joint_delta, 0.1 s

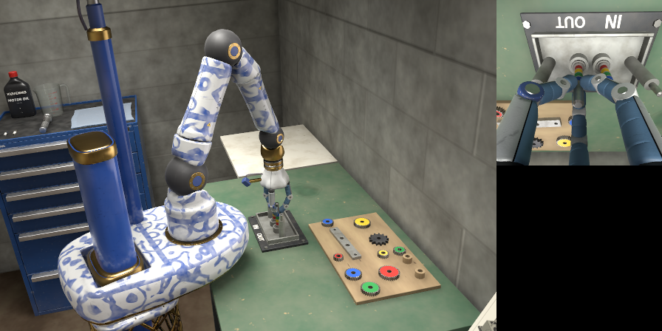R joints -8 21 3 138 -4 21 -27, 364 53 94, 1 -1 -100, 75 66 1, 7, tips 0 -11 146, 8 5 146, -11 6 146. Torso joints 590. Base. Camera -353 -1115 891, 43 80 -42, 86 -50 -7

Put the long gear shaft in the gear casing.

R502493501500501507498501t500499500i501501500m499501500 B500500500
